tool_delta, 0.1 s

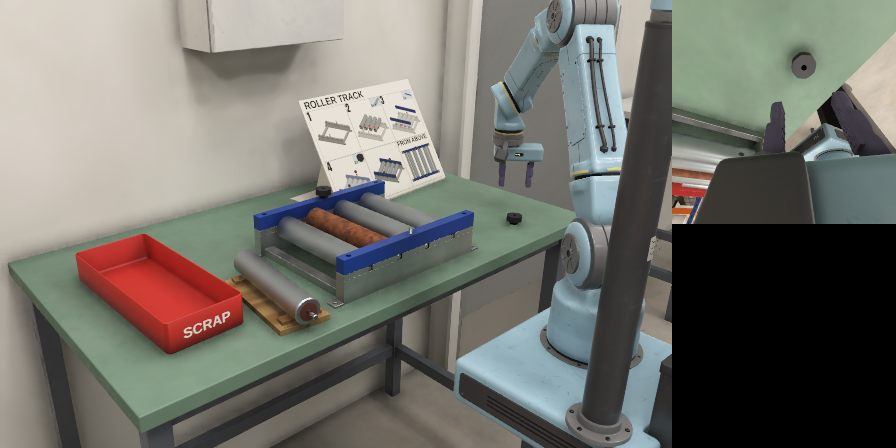R 387 482 1432, 1 100 1, 99 -1 -16, 48. Base. Camera 589, 0 38 93, 100 1 0

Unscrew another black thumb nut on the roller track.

R489462459500500528500 B500500500
